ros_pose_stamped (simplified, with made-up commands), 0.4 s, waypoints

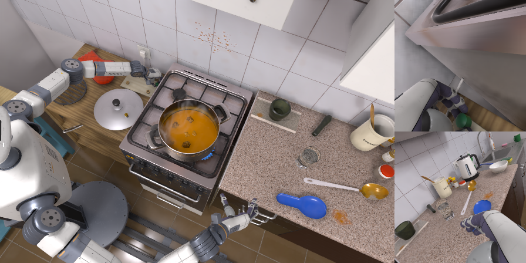R 685 -435 402, 52 69 -50, 80 -60 0, 96, tips 15 -12 123, 21 106 124, 4 106 125, -13 107 122, -28 104 102. L 703 444 25, 0 0 -100, -99 -14 0, 20, tips 15 -30 125, 24 -66 125, 6 -64 125, -10 -40 66, -21 -39 59. Base. Camera 427 -516 1326, 24 38 -89, 89 -46 5
right_pose: {position: {x: 0.6852, y: -0.4349, z: 0.4017}, orientation: {x: -0.774, y: -0.388, z: -0.448, w: 0.224}}
right_gripper: {position: 0.0960}
right_thumb: {thumb_x: 0.0152, thumb_y: -0.0123, thumb_z: 0.1230}
right_index: {index_x: 0.0211, index_y: 0.1058, index_z: 0.1242}
right_middle: {middle_x: 0.0042, middle_y: 0.1058, middle_z: 0.1253}
right_ring: {ring_x: -0.0125, ring_y: 0.1067, ring_z: 0.1216}
right_little: {little_x: -0.0281, little_y: 0.1044, little_z: 0.1022}
left_pose: {position: {x: 0.7031, y: 0.4443, z: 0.0254}, orientation: {x: -0.756, y: 0.655, z: 0.001, w: 0.000}}
left_gripper: {position: 0.0199}
left_thumb: {thumb_x: 0.0154, thumb_y: -0.0300, thumb_z: 0.1245}
left_index: {index_x: 0.0236, index_y: -0.0658, index_z: 0.1252}
left_middle: {middle_x: 0.0065, middle_y: -0.0640, middle_z: 0.1253}
left_ring: {ring_x: -0.0100, ring_y: -0.0401, ring_z: 0.0659}
left_little: {little_x: -0.0215, little_y: -0.0386, little_z: 0.0592}
base: {forward: 0.0000, left: 0.0000, turn_left: 0.000}

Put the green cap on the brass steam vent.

right_pose: {position: {x: 0.6849, y: -0.4352, z: 0.4015}, orientation: {x: -0.774, y: -0.388, z: -0.448, w: 0.224}}
right_thumb: {thumb_x: 0.0149, thumb_y: -0.0120, thumb_z: 0.1231}
right_index: {index_x: 0.0211, index_y: 0.1056, index_z: 0.1243}
right_middle: {middle_x: 0.0042, middle_y: 0.1060, middle_z: 0.1253}
right_ring: {ring_x: -0.0126, ring_y: 0.1067, ring_z: 0.1216}
left_pose: {position: {x: 0.7031, y: 0.4443, z: 0.0255}, orientation: {x: -0.756, y: 0.655, z: 0.001, w: 0.000}}
left_gripper: {position: 0.0153}
left_thumb: {thumb_x: 0.0145, thumb_y: -0.0306, thumb_z: 0.1246}
left_index: {index_x: 0.0236, index_y: -0.0595, index_z: 0.1252}
left_middle: {middle_x: 0.0065, middle_y: -0.0621, middle_z: 0.1255}
left_ring: {ring_x: -0.0100, ring_y: -0.0402, ring_z: 0.0666}
left_little: {little_x: -0.0212, little_y: -0.0386, little_z: 0.0592}
base: {forward: 0.0000, left: 0.0001, turn_left: 0.000}
